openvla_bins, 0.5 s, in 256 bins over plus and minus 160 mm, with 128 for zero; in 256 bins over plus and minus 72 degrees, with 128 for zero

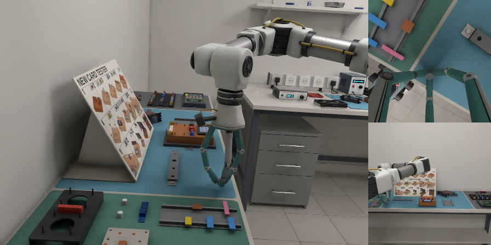R 93 146 766, -6 95 30, -4 -31 95, 11, tips 0 -12 199, 11 6 199, -10 6 199. Base. Camera 398, 6 -95 -31

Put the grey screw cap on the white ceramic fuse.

127 115 137 128 123 126 0 128 128 128 128 128 128 128 128 128 128 128 128
